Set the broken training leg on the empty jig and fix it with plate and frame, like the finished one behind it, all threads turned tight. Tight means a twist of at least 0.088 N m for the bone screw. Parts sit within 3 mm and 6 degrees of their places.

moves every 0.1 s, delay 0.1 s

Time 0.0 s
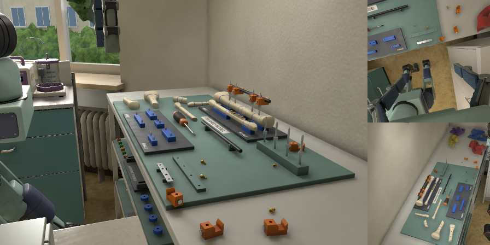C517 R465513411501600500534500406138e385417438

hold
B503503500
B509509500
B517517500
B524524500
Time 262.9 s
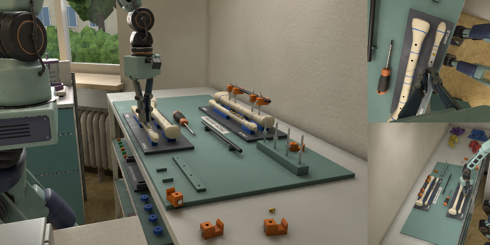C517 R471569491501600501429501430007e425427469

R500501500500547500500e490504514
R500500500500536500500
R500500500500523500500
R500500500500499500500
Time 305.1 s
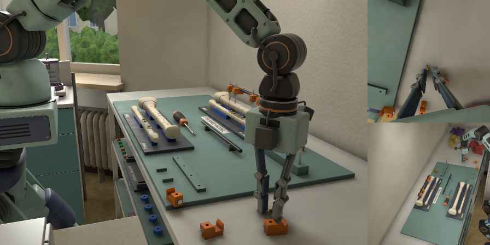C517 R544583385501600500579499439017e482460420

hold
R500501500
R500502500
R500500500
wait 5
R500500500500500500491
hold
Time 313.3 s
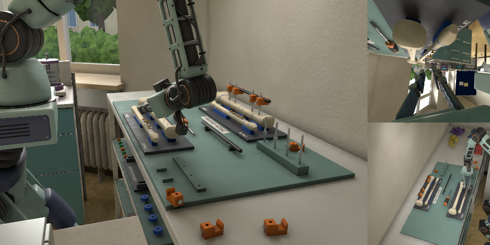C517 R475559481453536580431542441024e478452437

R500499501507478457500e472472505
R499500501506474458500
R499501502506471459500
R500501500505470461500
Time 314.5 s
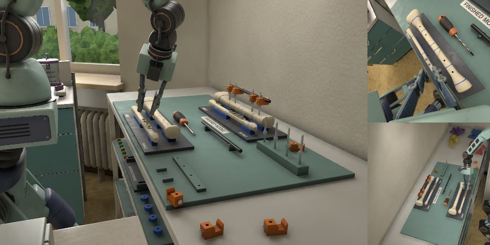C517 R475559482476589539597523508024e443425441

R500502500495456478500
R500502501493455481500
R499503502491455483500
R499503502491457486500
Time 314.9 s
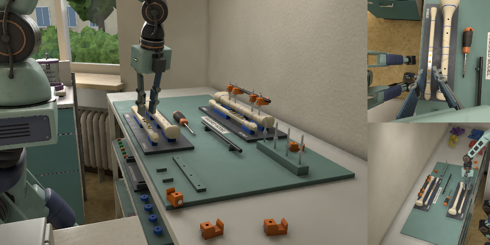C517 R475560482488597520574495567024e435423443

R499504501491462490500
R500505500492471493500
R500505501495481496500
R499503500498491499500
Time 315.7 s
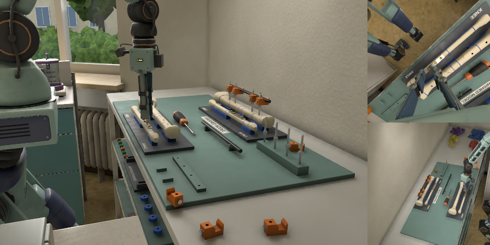C517 R474563483500600501516499599024e433423448

hold
hold
R500505500500500500492
R500510499
R500512499
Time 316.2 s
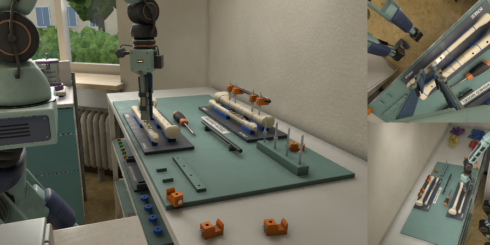C517 R474564483500600501516499599023e434423449

R499509500
R500505500
R500502500500500499492
hold
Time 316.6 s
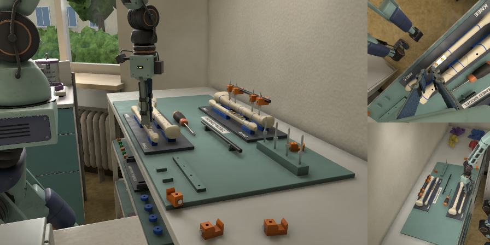C517 R474568483500600501516499599015e437424450

R500499500
R500499500500500500497
R500500500500504500500
R500500500500525500500
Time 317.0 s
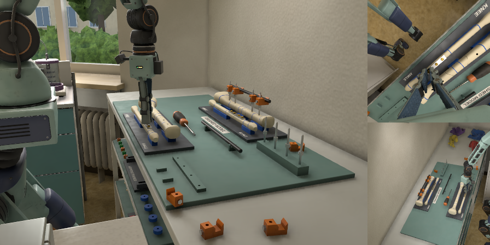C517 R474568483501600501517499599008e437424451

R500500500500547500500e494500509
R500500500500556500500
R500500499500559500500
R500500499501560500500
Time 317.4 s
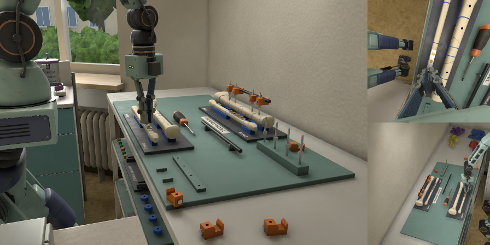C517 R474568483501600501576499565008e435424453

R500500499500559500500
R500500500500559501500
R500500500500559501500e493501512
R500500499500559500500
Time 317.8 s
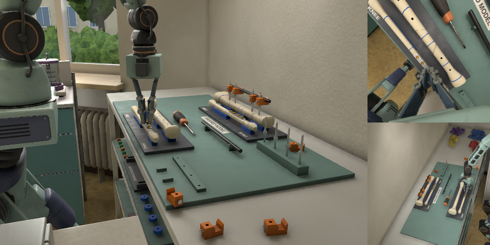C517 R474568483501600501598500481008e432424457

R500500499500559500500
R500500499500558500500
R500500500500558500500
R500500500500559500500
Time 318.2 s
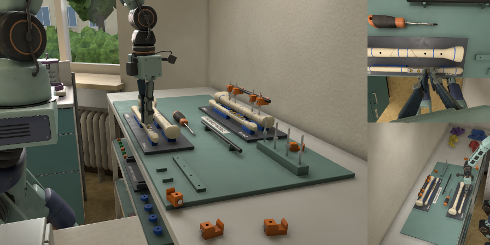C517 R474568483501600501547500412008e429425461

R500500499500558500500
R500500499500560501500e491503515
R500500499500560501500
R500500500500559500500
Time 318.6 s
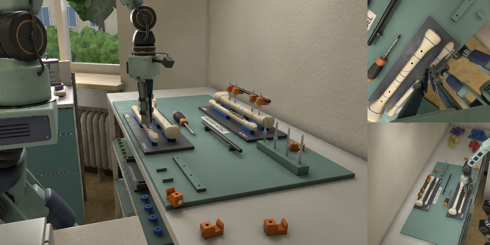C517 R474568483500600501461501408008e426426467

R500500500500559500500
R500500500500559500500
R500500500499559500500
R500500499499560500500
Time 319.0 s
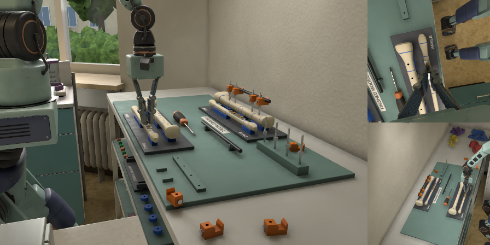C517 R474568483500600501404501472007e422428473

R500500499500560500500e485510522
R500500499500559500500
R500500500499558500500
R500500500499558500500
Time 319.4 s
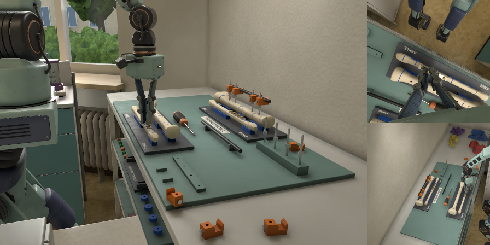C517 R474568483500600501419499558007e416432482

R500500499500555500500
R500500499500534500500
R500500500499513500500
hold
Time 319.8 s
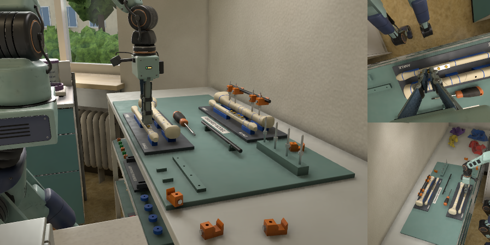C517 R474568483500600501469499595007e411437490

hold
R500500499500499500508
hold
hold
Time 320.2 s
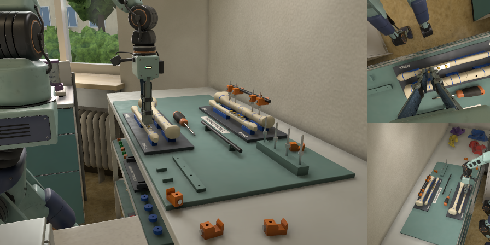C517 R474568483500600501469499595014e411437490

hold
R500500500500496500500
R500500500500475500500
R500500500500453500500
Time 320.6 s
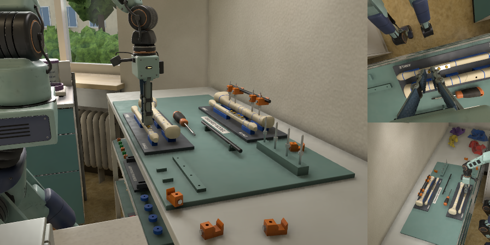C517 R474568483500600501462500593016e411437490

R500500500500444500500
R500500500500441500500
R501500501500441500500
R501500501500440500500
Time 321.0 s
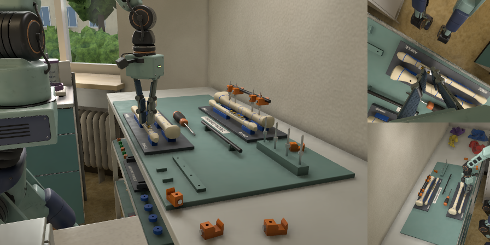C517 R474568483500600500406500534016e417431481

R500500500500441500500
R499500499500441500500
R500500500500441500500e509494485
R500499500500441500500
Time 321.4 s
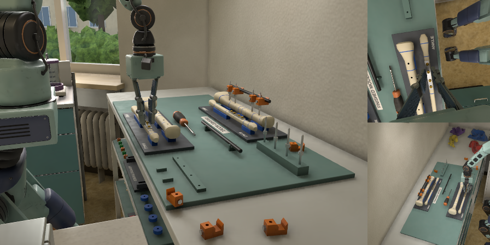C517 R474568483501600500415501447016e422428472

R500499500500441500500
R500500500500441500500
R500500500500441500500
R500500500500441500500
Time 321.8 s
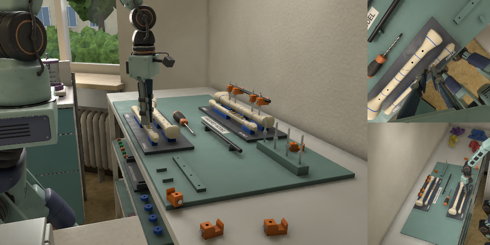C517 R474568483501600500488501401016e426426466

R500500500500441500500
R500500500500442500500
R500499500500440500500e505499493
R500500500499442500500
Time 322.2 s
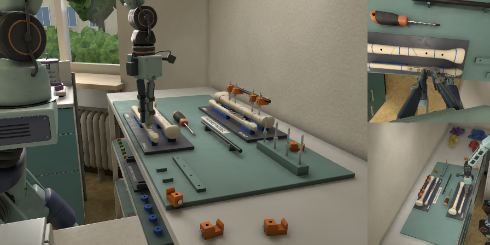C517 R474568483501600501570500428016e430425460

R500500500499441500500
R500500500500441500500
R500500500500441500500
R500500500500441500500
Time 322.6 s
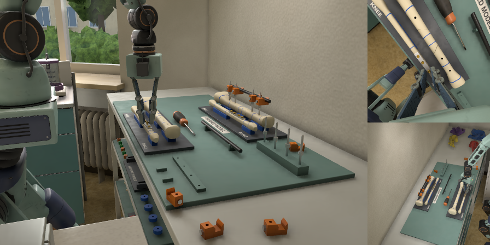C517 R474568483501600501600499509016e432424457

R500500500500441500500
R500500500500441500500
R500500500500441500500
R500499500500445500492
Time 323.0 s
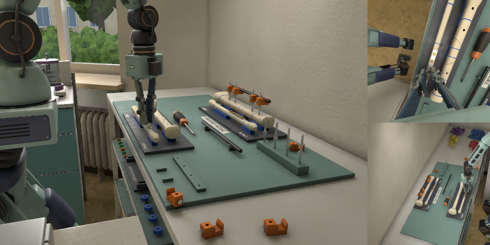C517 R474568483501600501555499584016e435424453

R500499500500466500500
R500500500500488500500
hold
R500501500500505500500
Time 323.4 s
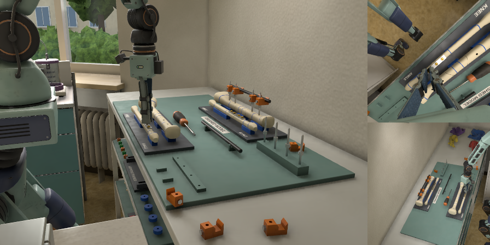C517 R474567483500600501516499599008e437424450

R500501500500526500500
R500501500500547500500
R500501500500557500500e492500511
R500501500500559500500
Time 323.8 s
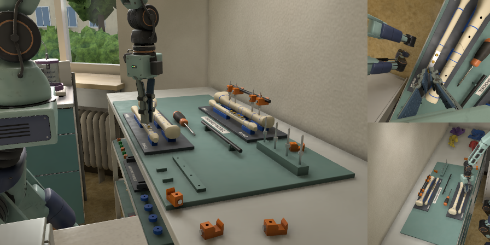C517 R474567483501600501560499580008e436424452

R500501500500559500500
R500501500500559500500
R500501500500559500500
R500501500500558500500
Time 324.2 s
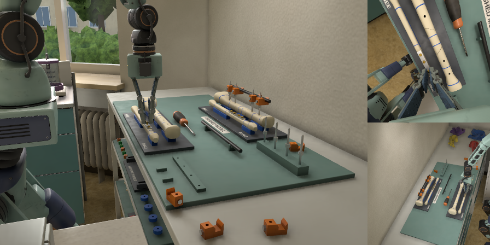C517 R474568483501600501600499503008e433424456

R500501500500559500500
R500501500500559500500e493501512
R500501500501559500500
R500501500501559500500
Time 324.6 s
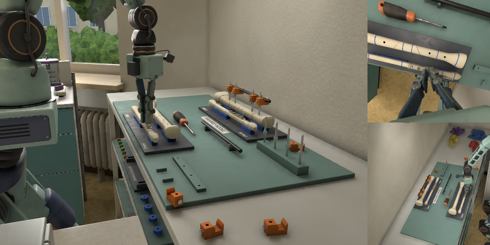C517 R474568483501600500566500425008e430425460

R500501500500559500500
R500501500500559500500
R500501499500559500500e491503515
R500501499500559501500
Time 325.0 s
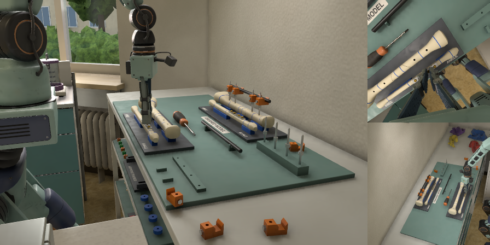C517 R474568483501600501482501402008e427425465

R500501499500560501500
R500501499500559500500
R500501499499559500500
R500501499499560500500
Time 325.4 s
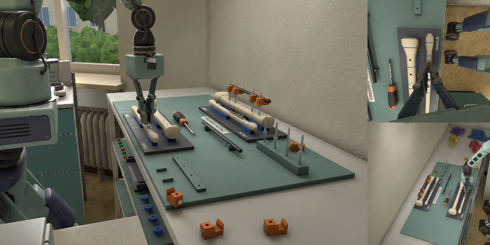C517 R474568483500600501412501452008e423427471

R500501499500559500500e486509521
R500501499500558500500
R500501499499558500500
R500501499499559500500
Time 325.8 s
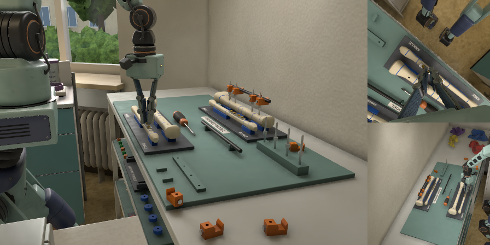C517 R474568483500600501408500539008e418430479

R500501499500559500500
R500501499500555500500
R500501500499535500500
hold
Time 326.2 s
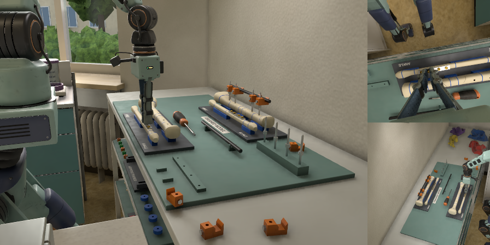C517 R474568483500600502466499594008e412436488

hold
hold
R500500499500500500508
hold
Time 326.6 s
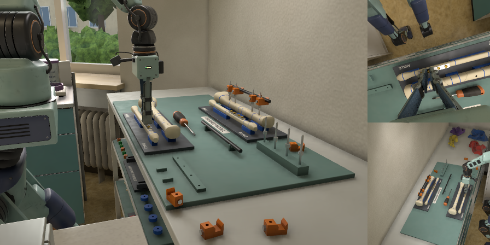C517 R474568483501600501470499595009e411437490

hold
hold
R500500501500489500500
R500500500500469500500
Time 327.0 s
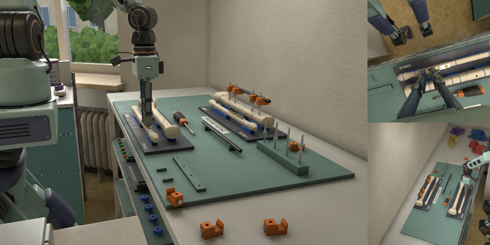C517 R474568483501600501468499595016e411437490

R500500500500455500500
R500500500500451500500
R500500500500450500500
R500501500500451500500
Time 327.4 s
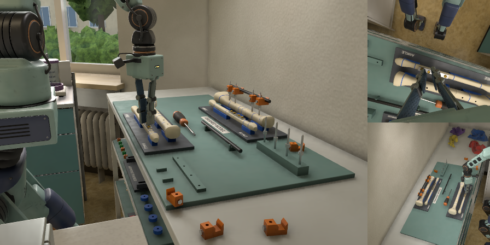C517 R474568483500600501416500554016e415432483

R500501500500451500500
R500500501500450500500
R500499500500450500500
R500500500500451500500e507495489
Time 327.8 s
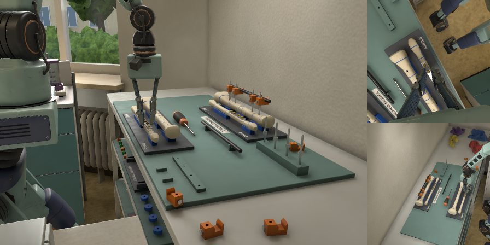C517 R474568483500600501401500483016e420429475

R500500500500451500500
R500500500500452500500
R500501500500462500500
R500502500500482500500
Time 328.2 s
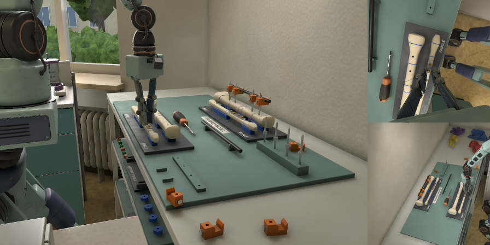C517 R474568483501600501438501422016e424427470

R500502500500496500491
hold
hold
hold
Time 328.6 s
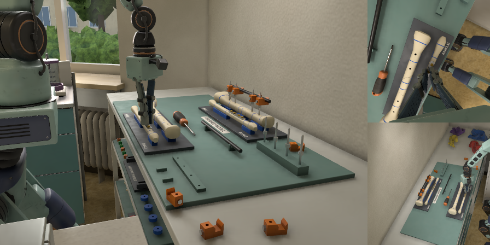C517 R474569483501600501445501416008e425427469

R500500500500514500500
R500500500500537500500
R500500500500553500500
R500500500500559500500
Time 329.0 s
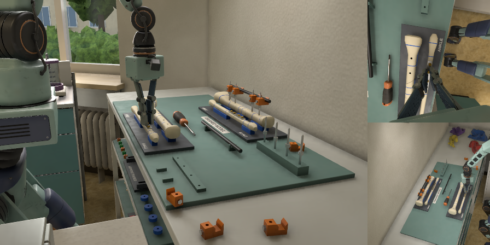C517 R474569483500600501419501441008e424427471

R500500500500560500500e487508520
R500500500500559500500
R500500500500546500508
R500500500500522500500
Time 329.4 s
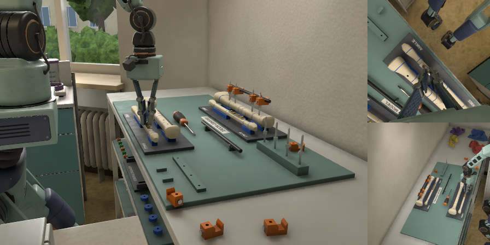C517 R474569483500600501403500524008e419430479

hold
hold
R500500500500487500500
R500499500500463500500
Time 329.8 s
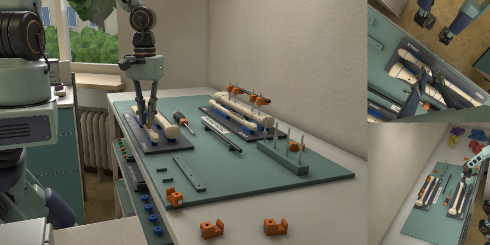C517 R474569483500600501405500532016e418431480

R500499500500446500500
R500499500500441500500
R500500500500441499500
R500501500500442500500
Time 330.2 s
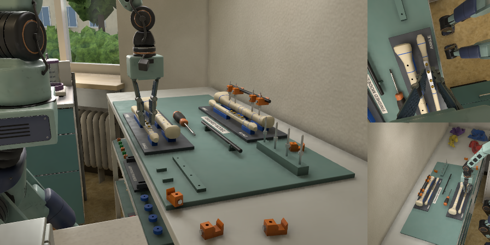C517 R474568483500600501410501456016e422428473

R500501500500455500492
R501500500500478500500
hold
hold
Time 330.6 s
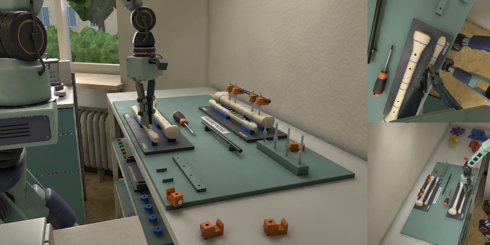C517 R474569483501600501445501416008e426427469

R500500500500514500500
R500500500500537500500e492503512
R499500500500553500500
R499500500500559500500
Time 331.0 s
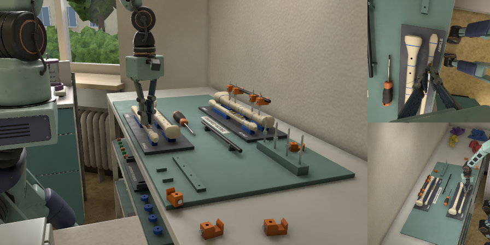C517 R474569483501600501419501442008e424427471

R500500500500558500497
R500500500500559500507
R500500500500546500510
R500500500500521500508
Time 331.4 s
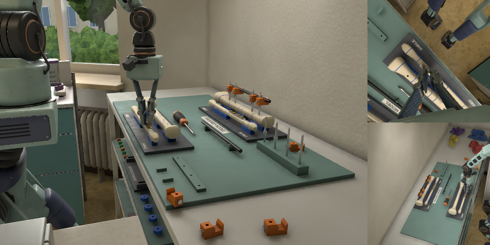C517 R474569483500600501403500524010e419430478

hold
R500500500500500500500
R500500500500486500500e501499499
R500500500500463500500
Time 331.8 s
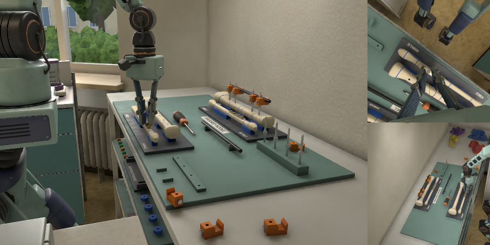C517 R474569483500600501405500532016e418431480

R500500500500447500500
R501499500500441500500
R500499500500441499500
R500500500500441500500
